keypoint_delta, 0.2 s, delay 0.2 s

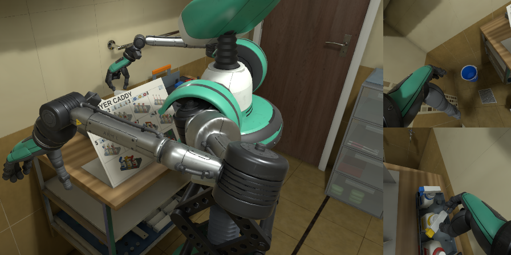R -298 589 1300, 2 100 0, -97 2 -23, 33, tips 15 23 124, 24 70 125, 6 70 125, -10 40 66, -22 40 59. L -298 462 531, 1 100 0, 94 -1 -35, 96, tips 15 12 123, 21 -106 124, 4 -106 125, -12 -107 122, -28 -104 102. Base. Camera 797, 2 52 86, 100 -4 0

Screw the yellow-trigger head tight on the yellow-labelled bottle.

R500500501474501536524500459t500500500i500500500m500500500r500500500l501499501 L500500500 B500500500
